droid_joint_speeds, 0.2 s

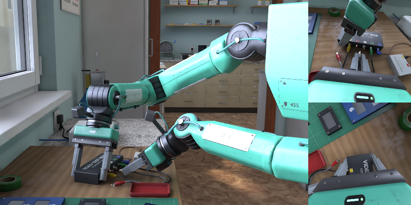R joints 6 64 -11 112 -115 70 -2, 533 -430 20, 38 19 -90, 45 -89 0, 70. L joints 58 -13 -94 84 21 -46 -131, 440 -382 21, 35 -74 -57, -90 -43 0, 9. Torso joints 597. Camera 1045 306 361, -70 -69 -17, -70 71 1

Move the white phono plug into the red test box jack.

[0.00, 0.00, 0.00, 0.00, 0.00, 0.00, 0.00, 0.45, 0.04, -0.02, 0.02, -0.13, 0.04, 0.05, -0.01, 1.00, 0.000]
